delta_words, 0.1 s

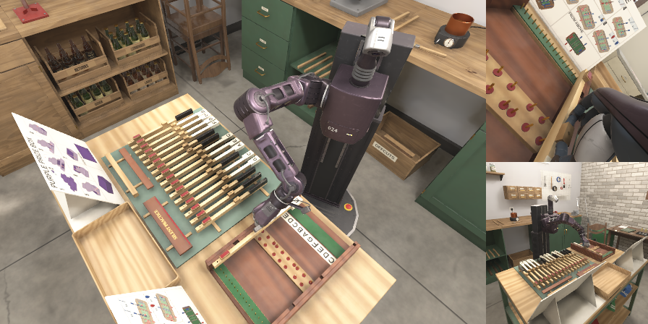R 67 894 443, -13 98 13, -76 -2 -65, 12, tips 14 21 91, 15 53 92, 5 38 54, -8 35 48, -18 35 44. Base. Camera 967, 0 78 62, 100 0 0

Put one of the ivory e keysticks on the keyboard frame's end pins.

R left 1 down 5 tipright 1 close 12t500502499i501495497m500500500r500500500l500500500
